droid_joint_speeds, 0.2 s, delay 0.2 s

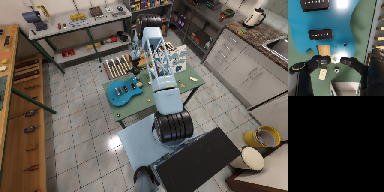R joints 17 68 8 88 -18 27 11, 753 -140 101, -2 0 -100, 99 -16 -2, 25, tips 0 -27 158, 30 114 166, 0 22 160, -30 116 164. Torso joints 824. Camera -2 171 1118, 43 -23 -87, -48 -88 0

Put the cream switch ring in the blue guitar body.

[-0.03, 0.12, -0.01, -0.13, 0.01, 0.01, 0.01, 0.85, 0.000, 0.000, 0.000, 0.000, 0.000, 0.000, 0.000, 0.000, 0.000, 0.000, 0.000, 0.000, 0.000]
